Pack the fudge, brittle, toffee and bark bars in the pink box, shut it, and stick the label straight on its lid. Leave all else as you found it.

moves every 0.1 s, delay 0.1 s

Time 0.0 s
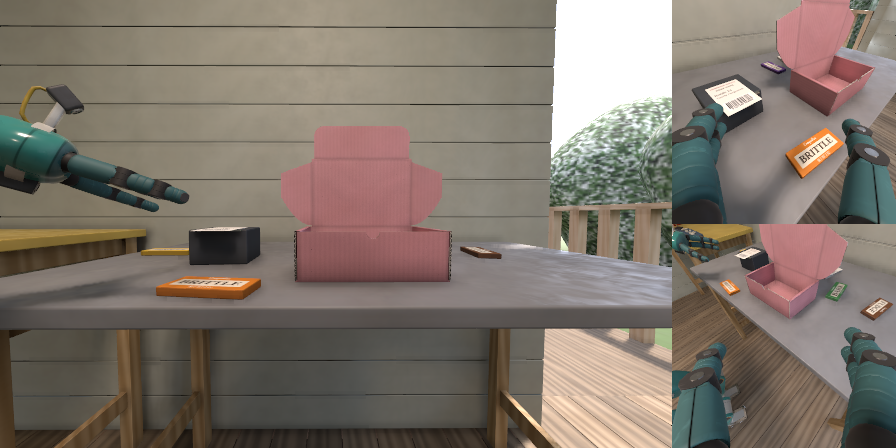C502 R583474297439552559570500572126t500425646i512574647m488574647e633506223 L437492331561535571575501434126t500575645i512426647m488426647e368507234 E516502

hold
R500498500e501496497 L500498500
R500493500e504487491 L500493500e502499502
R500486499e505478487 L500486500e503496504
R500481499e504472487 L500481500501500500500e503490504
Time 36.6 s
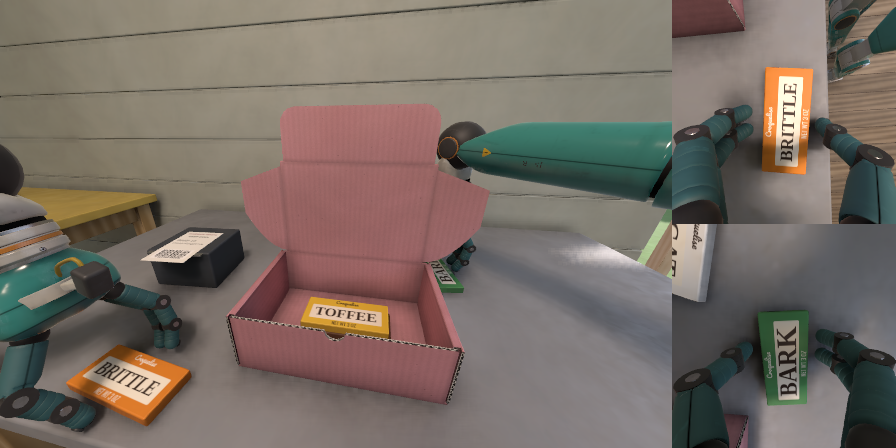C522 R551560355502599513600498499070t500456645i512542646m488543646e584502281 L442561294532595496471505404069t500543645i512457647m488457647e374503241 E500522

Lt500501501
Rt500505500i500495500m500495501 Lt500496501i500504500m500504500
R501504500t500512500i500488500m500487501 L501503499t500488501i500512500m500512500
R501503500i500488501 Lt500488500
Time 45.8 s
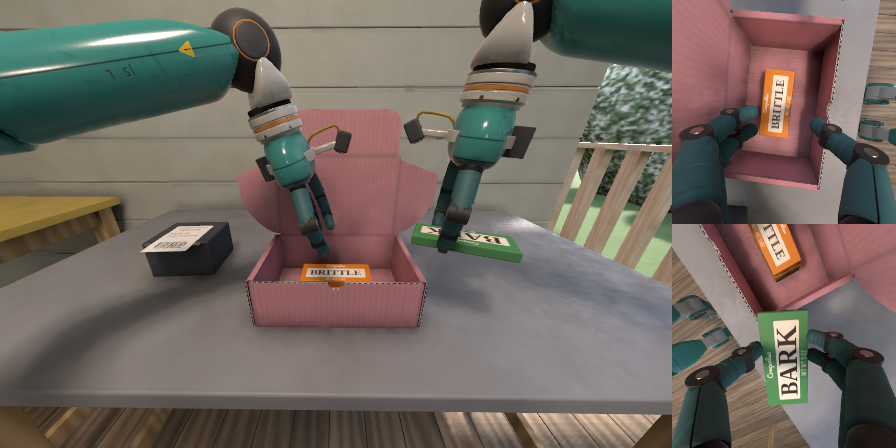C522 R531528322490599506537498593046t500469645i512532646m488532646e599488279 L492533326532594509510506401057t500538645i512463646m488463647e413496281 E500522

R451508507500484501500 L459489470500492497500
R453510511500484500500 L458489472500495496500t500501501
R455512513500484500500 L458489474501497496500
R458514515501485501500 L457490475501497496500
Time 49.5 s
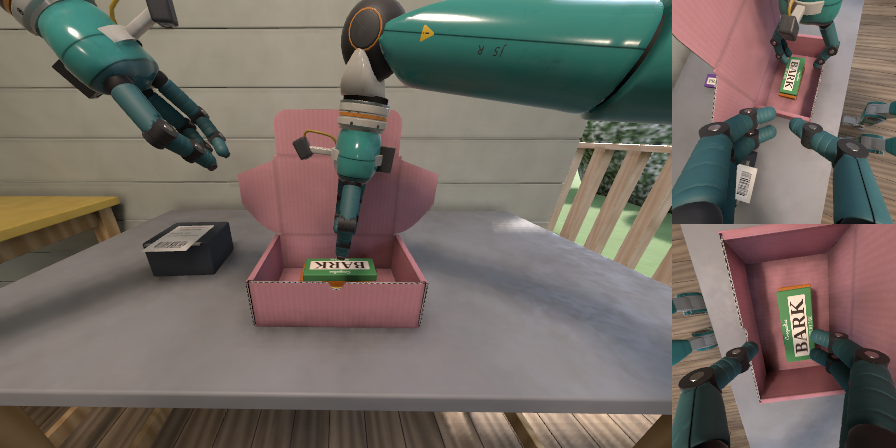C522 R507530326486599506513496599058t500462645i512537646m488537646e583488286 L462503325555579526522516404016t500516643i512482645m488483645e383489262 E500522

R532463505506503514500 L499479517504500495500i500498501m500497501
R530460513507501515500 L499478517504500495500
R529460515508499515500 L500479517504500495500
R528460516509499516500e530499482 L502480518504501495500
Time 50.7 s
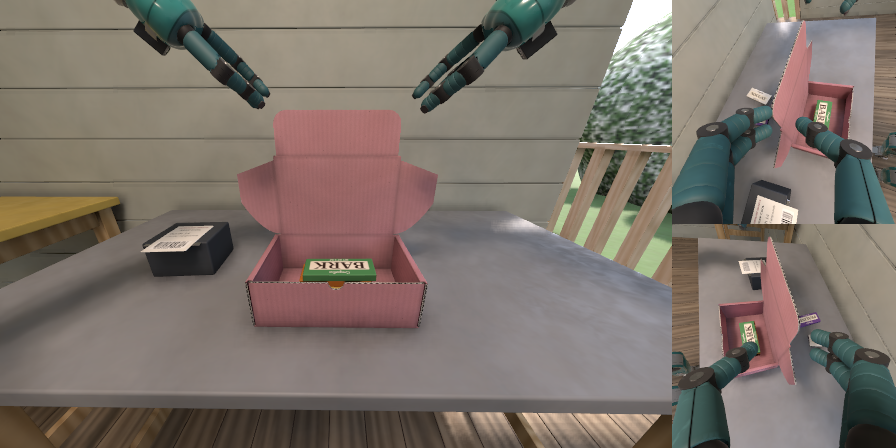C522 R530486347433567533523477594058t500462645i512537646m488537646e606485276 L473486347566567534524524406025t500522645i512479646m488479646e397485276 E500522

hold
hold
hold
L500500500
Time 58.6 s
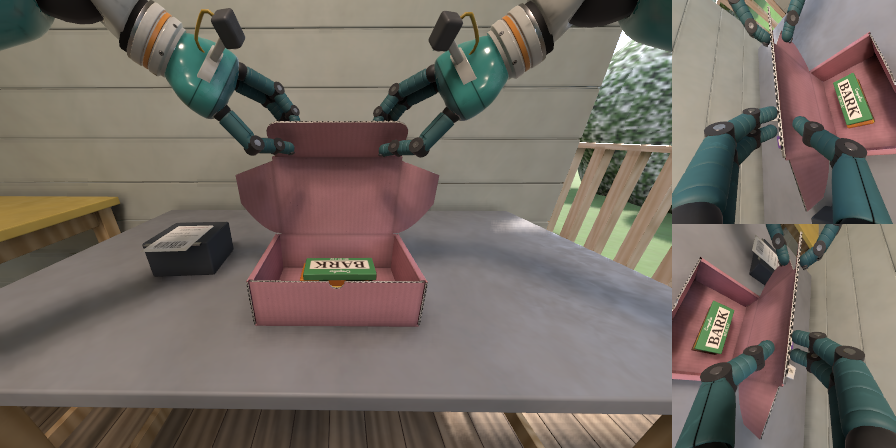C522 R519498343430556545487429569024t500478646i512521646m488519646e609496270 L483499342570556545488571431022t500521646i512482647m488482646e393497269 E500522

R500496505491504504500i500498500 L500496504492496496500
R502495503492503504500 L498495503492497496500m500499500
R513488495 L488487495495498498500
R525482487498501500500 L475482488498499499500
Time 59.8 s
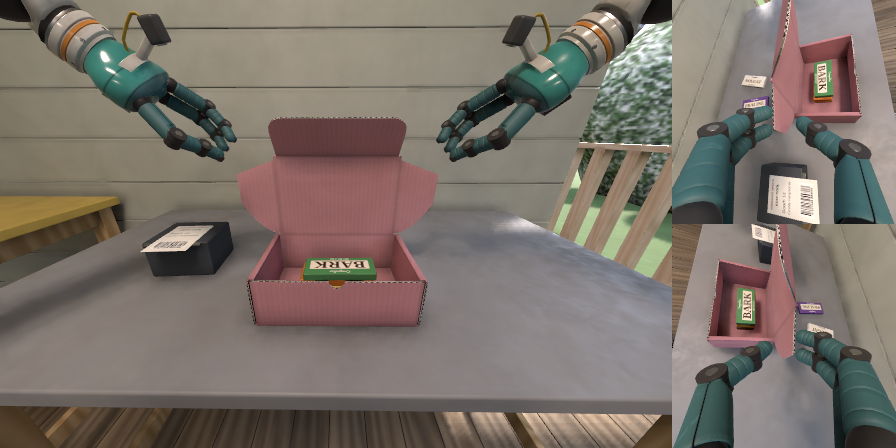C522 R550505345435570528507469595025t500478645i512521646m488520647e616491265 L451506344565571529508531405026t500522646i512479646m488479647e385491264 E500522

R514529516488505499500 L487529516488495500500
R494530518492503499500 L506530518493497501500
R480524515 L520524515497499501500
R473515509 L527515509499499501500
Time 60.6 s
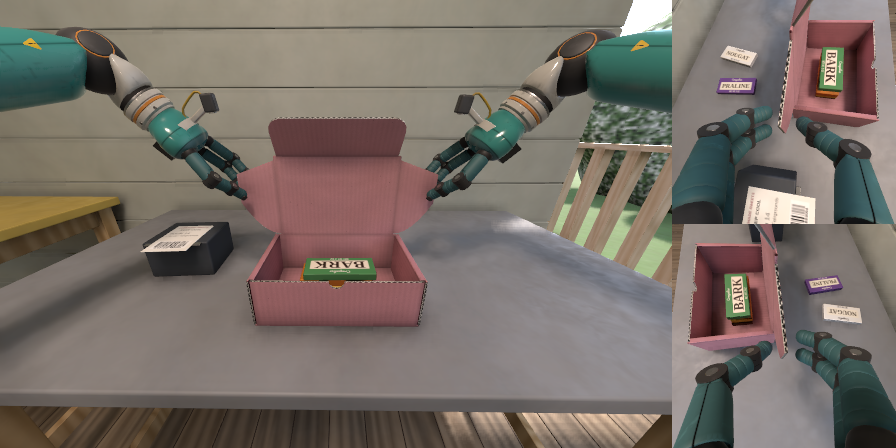C522 R541521353437575520513484598025t500478645i512521646m488520647e605494274 L460522352562575521514515402026t500522646i512479646m488479647e397495272 E500522

L500500500
hold
R500500500
hold
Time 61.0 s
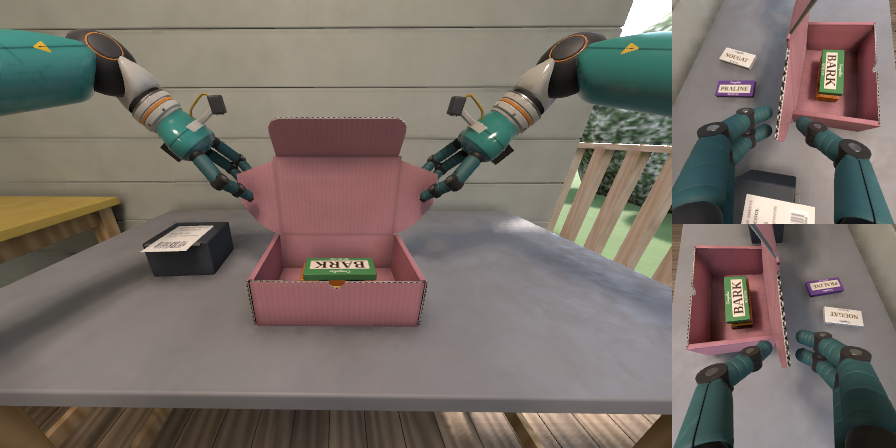C522 R541521353437575521513484598025t500478645i512521646m488520647e605494274 L460522352562575521514515402026t500522646i512479646m488479647e397495272 E500522

Rt500504500i500495500m500495500 Lt500494499i500505500m500505500
hold
Rt500504500i500495500m500495500 Lt500494500i500505500m500505500
Rt500504500i500495500m500495500 Lt500495500i500505500m500505500
Rt500504500i500495500m500495500 Lt500496500i500505500m500505500
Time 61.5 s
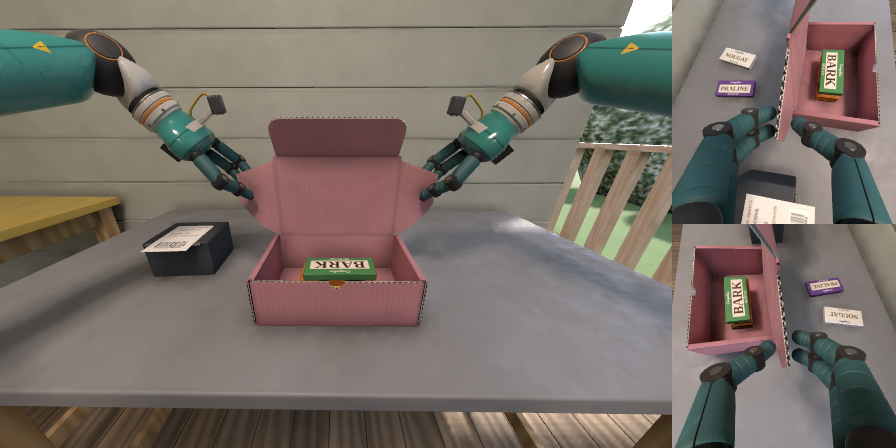C522 R541521353437575521513484598015t500483645i512515646m488515647e605494274 L460522352562575521514515402013t500515645i512485647m488485647e397495272 E500522

Rt500504500i500495500m500495500 Lt500495500i500505500m500505500
Rt500504500i500495500m500495500 Lt500495500i500505500m500505500
Rt500504500i500495500m500495500 Lt500495500i500505500m500505500
Rt500504500i500495500m500495500 Lt500495500i500505500m500505500
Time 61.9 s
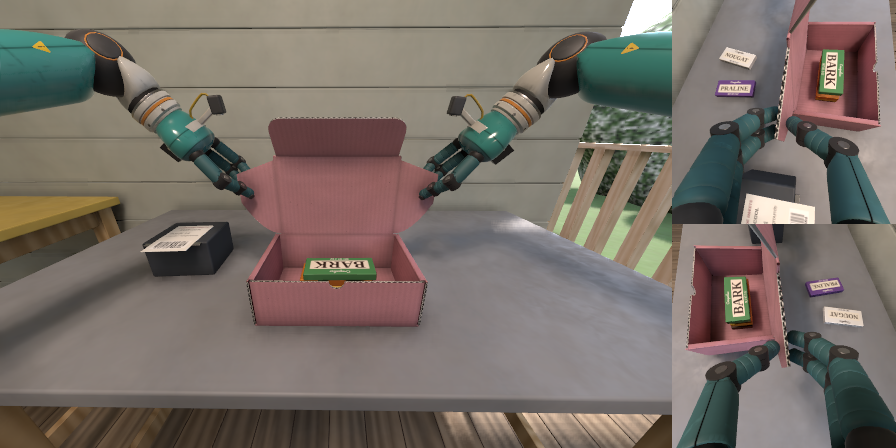C522 R541521353437575520513484598004t500488645i512510647m488509647e605494274 L460523352562575521514515402002t500509645i512491647m488490647e397495272 E500522

Rt500504500i500495500m500495500 Lt500499500i500505500m500503500
Rt500501500i500499500m500499500 Lt500491496i500507497m500507497
Rt500510495i500493496m500492496 Lt500481489i500514492m500515492
Rt500519489i500486492m500485491 Lt500474483i500520488m500520488
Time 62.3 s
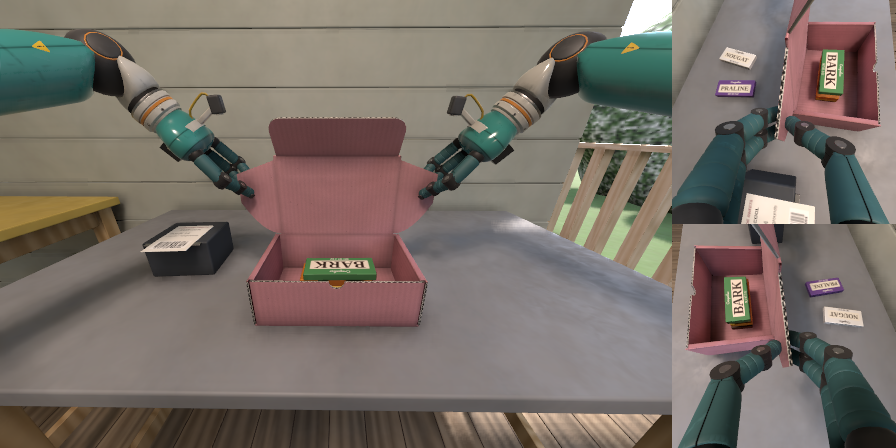C522 R541521353437575520513484598000t500490645i512507646m488507647e605494274 L460523352562575521514515402000t500508645i512493647m488493646e397495272 E500522

Rt500525485i500481490m500480489 Lt500475484i500519489m500519489
Li500520490m500520490
hold
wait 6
R501500499499502500500 L500500499499498500500
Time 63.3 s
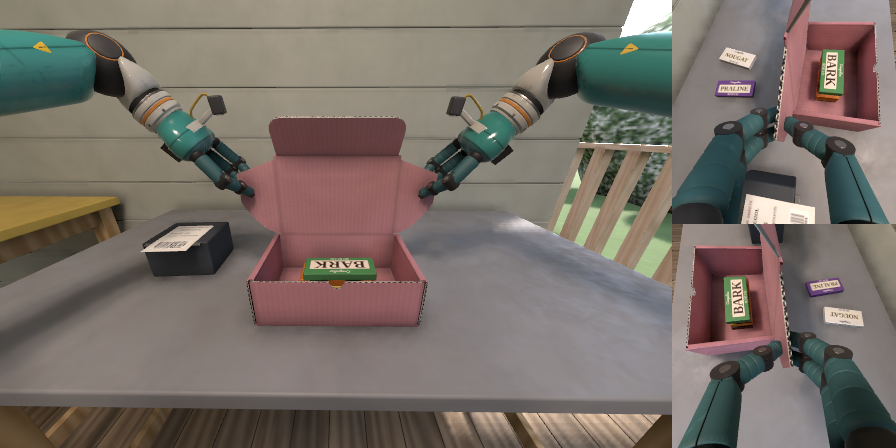C522 R541521353437575520513484598000t500492644i512506646m488506646e605495274 L460523352563575521514515402000t500507644i512493646m488493646e397495272 E500522

R500500499497505501500 L500500497498494500500
R500499497496508501500 L500499495496491499500
R499499494495511500500 L501499493495489499500e494505494
R499500491494513501500 L502500492494487499500e494505493
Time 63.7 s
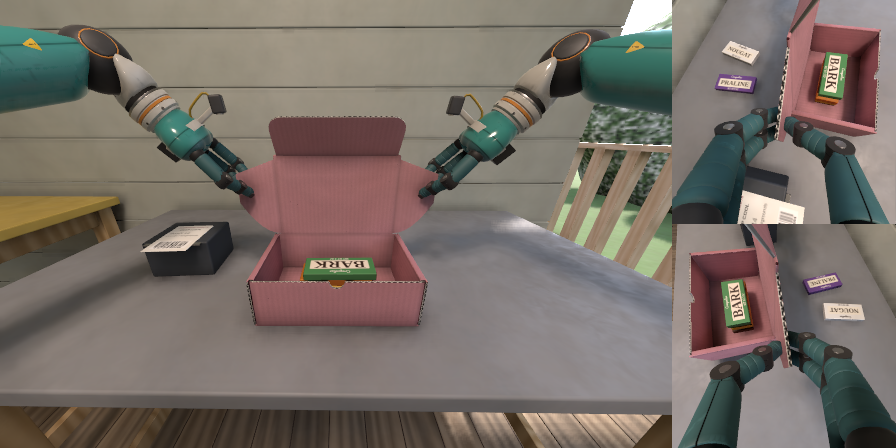C522 R541521352439576523524489596000t500491644i512505645m488506646e607495272 L460522350560576524526510404000t500507644i512493646m488492646e395496270 E500522

R498500491494513502500 L502500491494486498500
R497499491494513502500m500480489 L503499491494487498500
R496500492494513502500 L504500492494487498500
R495500492494513503500 L505500493495487497500
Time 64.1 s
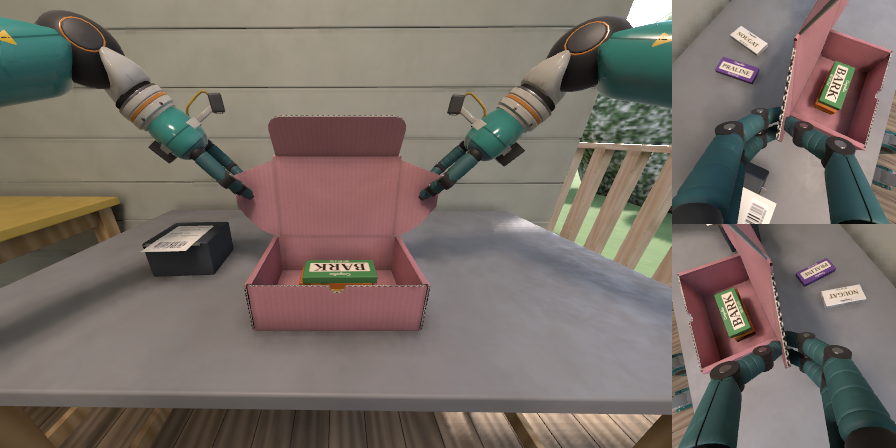C522 R540521349443577529543499590000t500492644i512505645m488506646e610495269 L461522347556577530545501411000t500507644i512494646m488492646e392497268 E500522

R493500492494513503500 L506500492495487496500
R492500492495513504500 L507500492495487496500
R492500493495513504500e501507495 L508500493495487495500
R492500493495513505500 L509500494495487495500
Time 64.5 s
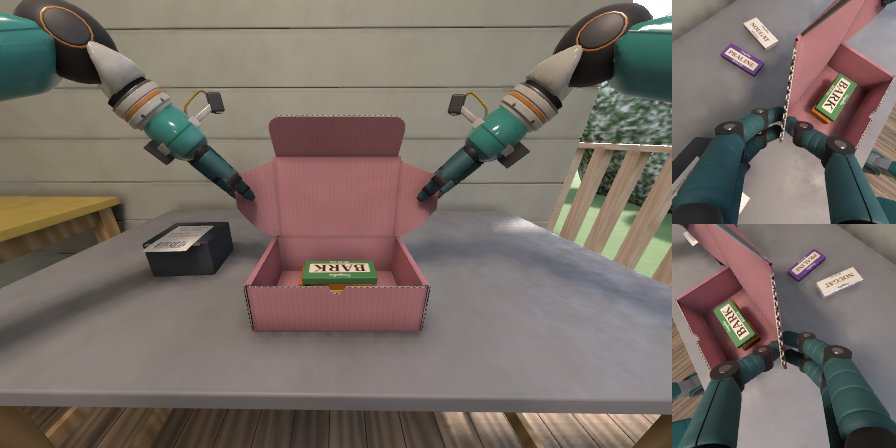C522 R539521346446577534561508579000t500491644i512505645m488506646e612497267 L463522344554577535562492422000t500507644i512494646m488492646e390498265 E500522

R491500494495513505500 L510501494496487495500
R491501494496513505500 L510501494496487494500
R490501494497513505500 L510501495496487494500
R490501495497512506500 L510501496497488494500
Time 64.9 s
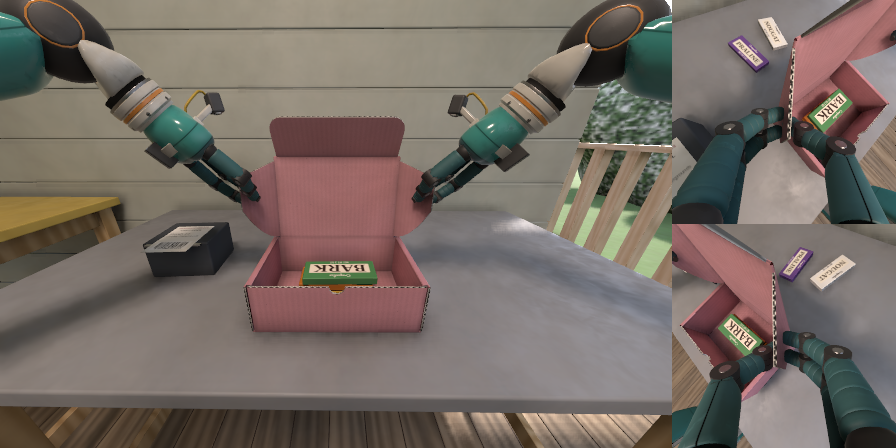C522 R536521343448575541575517565000t500491644i512505645m488505645e613499265 L466522342551575541576483437000t500507645i512494646m488493646e389500264 E500522

R490501496497512506500 L510501496498488494500
R490502496497513506500 L511502496498487493500
R489503495498513506500 L511503495499487493500
R489504493500512506500i500483491m500482491 L510504494500487493500
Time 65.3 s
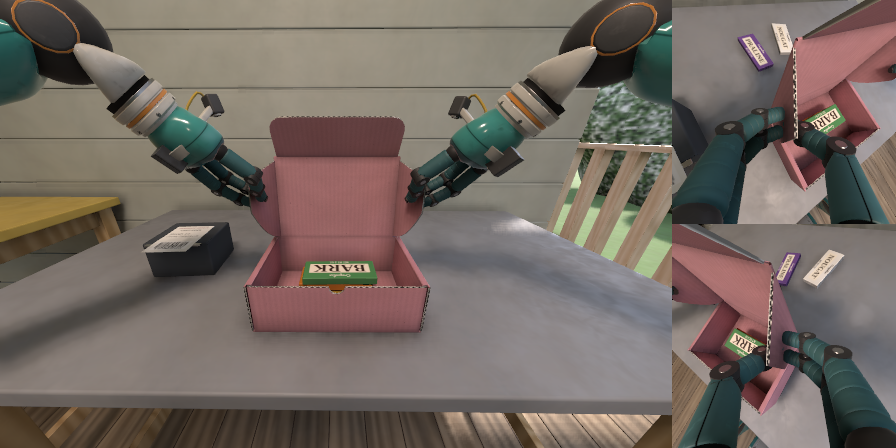C522 R533521342450573547583524550000t500490645i512505645m488505645e613501264 L469522340549573548584476452000t500508645i512494646m488494645e389502262 E500522

R489506492501512507500 L511506493501487493500e506520493
R489507491501512507500 L511507493502488493500
R489509490502511507500 L510509492503489493500i500518491m500518492
R489511490503509506500 L509511491504490494500
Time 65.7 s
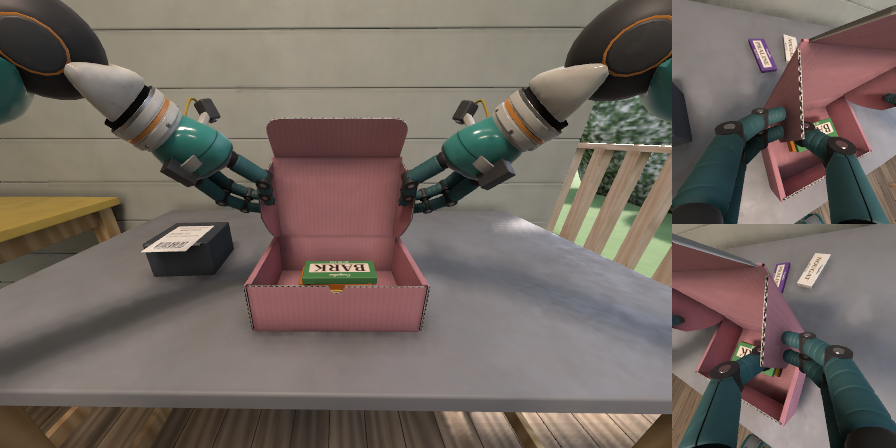C522 R530522338455566560589532532000t500490645i512505645m488506645e612509260 L472524336544566561590468470000t500509645i512494645m488493645e391511258 E500522

R490514489503508505500 L509513490504492495500
R491516488504505504500 L507516490504496497500
R493518488504501502500t500526484i500484493 L505518490504499498500
R494520490503498502500 L504519491503501498500
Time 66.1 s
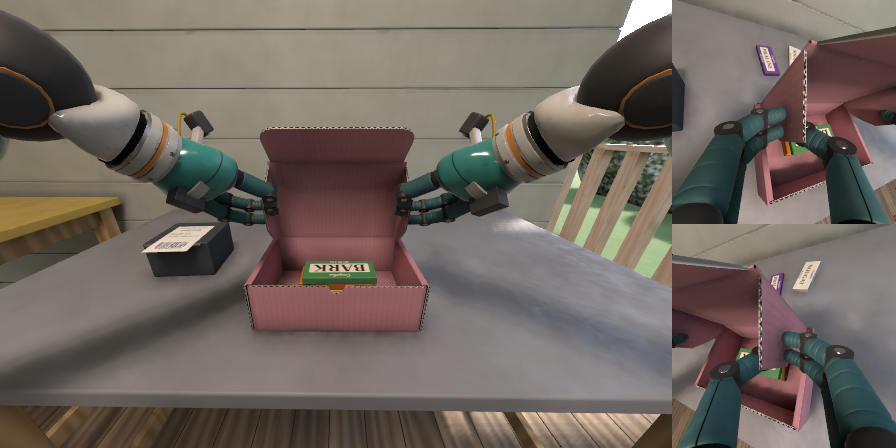C522 R528526334459558570591532526000t500490645i512506644m488506646e611517254 L474528332540559570591467476000t500509645i512494645m488493646e392519252 E500522

R495520492503497502500 L504520493503502499500
R496520493502497501500 L503520495503502499500t500473484i500517492m500519490
R496519494502498501500 L503518496502502499500
R496514497 L503513498501502499500
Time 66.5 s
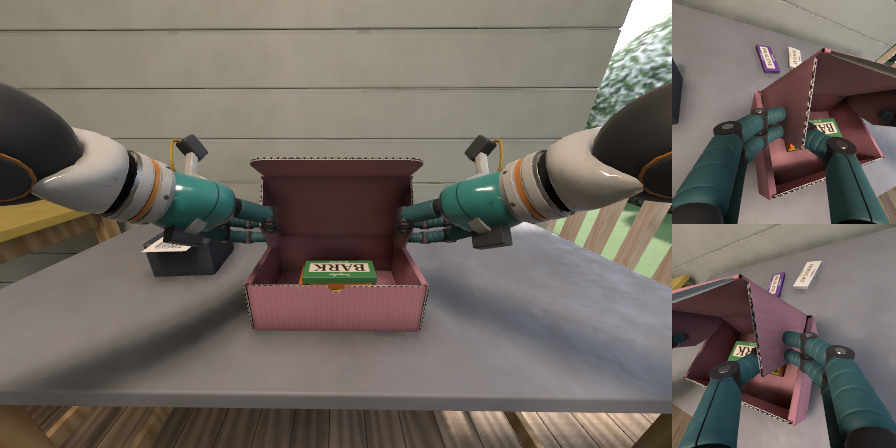C522 R528532330459553574591531528000t500490645i512506645m488507646e611523247 L474533329540554574591469473000t500509645i512494645m488493646e392524245 E500522

L503509500
hold
hold
R498506501498496500500t500514493i500491497m500489495 L501505502498503501500
R500505501497494499500t500501500i500499500m500499500 L499504502497505502500
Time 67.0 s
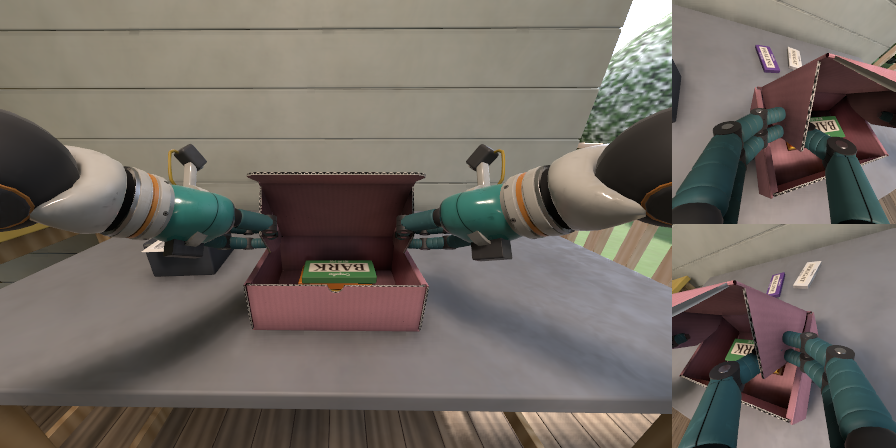C522 R528533330459552575591531529000t500490645i512506645m488507646e612523245 L474534328540553575591469473000t500509645i512494645m488493646e392525244 E500522

R501505502497494498500t500499500i500501500m500501500 L499504502497506502500
R501504502497494498500t500498500i500503500m500503500 L499503503497506502500t500472483i500516493
R501503502498494497500t500497499i500504500m500504500 L500503502497506502500
R501501500498495497500t500493499i500509501m500511500 L501503501498506502500
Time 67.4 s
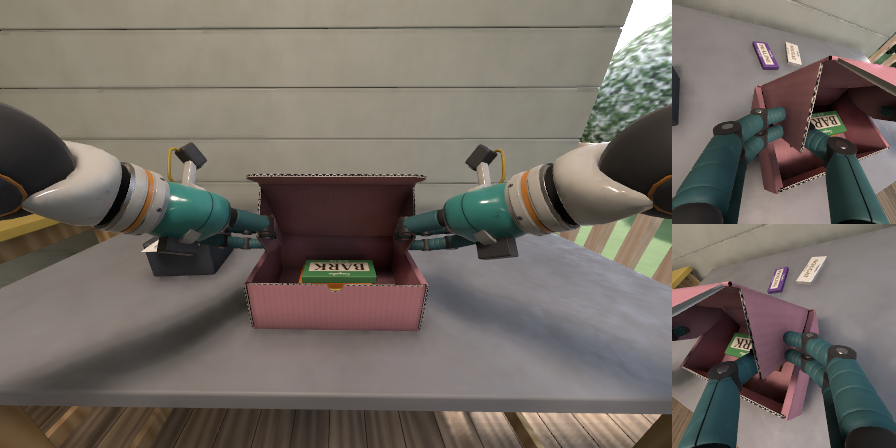C522 R529534330455556570589529535005t500487646i512508645m488509646e615519247 L473534328543556571590472468000t500509645i512494645m488493646e389521245 E500522

R500495488t500493500i500511501m500512500
R502489475i500511501m500511500
R509486470i500506501m500504500 L501504500498502500500
R518486473i500501501m500499500
